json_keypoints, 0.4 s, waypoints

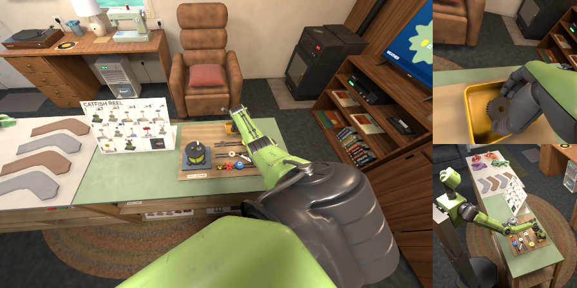R 581 -458 33, 4 19 -98, 37 -91 -16, 47, tips 15 14 124, 24 76 126, 6 77 125, -10 42 56. Base. Head -31 56. Camera 111 -37 759, 48 -29 -83, -51 -86 0
{"arm": {"points": [576.0, -480.4, 151.2, 568.2, -427.3, 38.7, 593.3, -489.0, 28.1], "thumb": [15.5, 14.1, 124.4], "index": [23.5, 76.2, 125.5], "middle": [6.4, 76.8, 125.4], "ring": [-9.9, 42.0, 55.7]}, "base": [0.0, 0.0, 0.000], "head": [-0.539, 0.974]}

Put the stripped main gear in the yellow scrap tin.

{"arm": {"points": [575.8, -480.1, 162.2, 567.2, -422.5, 50.5, 594.7, -493.3, 38.3], "thumb": [15.5, 10.3, 124.4], "index": [24.3, 83.6, 125.6], "middle": [6.5, 84.0, 125.4], "ring": [-9.9, 42.0, 56.7]}, "base": [-0.1, 0.0, 0.000], "head": [-0.537, 0.973]}
